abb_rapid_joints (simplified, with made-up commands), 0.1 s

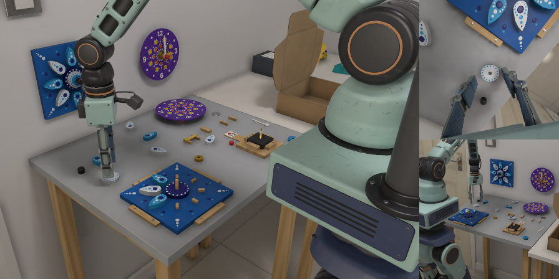R joints -4 59 19 86 -27 39 -17, 564 158 50, 0 -1 -100, -79 61 -1, 58. Torso joints 429. Camera -173 578 562, 60 -64 -48, -72 -70 2
MoveAbsJ [-3.6,59.0,19.2,86.3,-27.2,39.3,-16.9], v10, fine, tool0;
g_MoveTo 58.4;
Set_torso [428.8];

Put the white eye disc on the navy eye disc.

MoveAbsJ [-4.0,60.4,18.8,86.0,-27.6,38.2,-17.0], v80, fine, tool0;
